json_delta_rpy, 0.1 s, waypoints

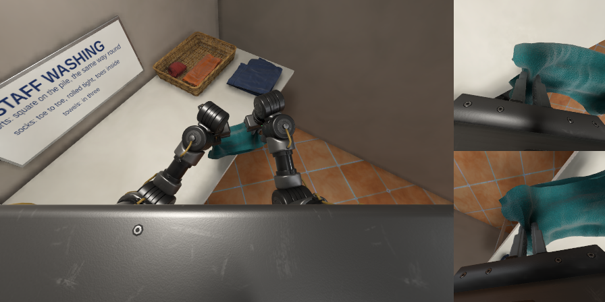R 523 -119 202, 19 5 -98, -27 96 0, 10. L 474 51 202, 19 5 -98, 27 -96 0, 12. Base. Head 0 63. Camera 114 0 818, 45 0 -89, 0 -100 0

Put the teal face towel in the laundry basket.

{"right": {"position": {"x": 0.1, "y": 0.9, "z": 1.3}, "rotation": {"roll": -0.1, "pitch": -0.2, "yaw": 0.2}, "grip": 0.07}, "left": {"position": {"x": 0.5, "y": 0.8, "z": -0.6}, "rotation": {"roll": 0.0, "pitch": 0.2, "yaw": 0.3}, "grip": 0.07}, "base": {"forward": 2.6, "left": -0.1, "turn_left": -3.4}, "head": {"pan": -0.1, "tilt": 0.0}}
